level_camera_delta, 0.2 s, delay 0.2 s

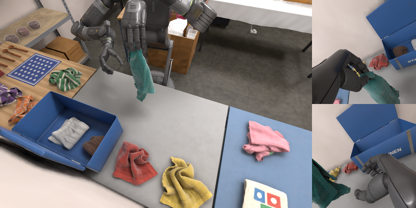R -206 524 569, 69 38 -62, -67 0 -74, 50, tips 15 14 124, 21 79 125, 4 80 125, -13 80 122, -28 82 109. L -90 332 471, -3 99 -17, 16 17 97, 3, tips 13 -41 122, 21 -58 125, 4 -59 125, -12 -53 122, -28 -54 109. Base. Camera 1514, 0 84 54, 100 0 0

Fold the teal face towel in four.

R500500500500500500501t500500500m500500500r500500500l500500500 L500500500500500500497t505485494i500510496m500506497r500500500l500500500 B500500500
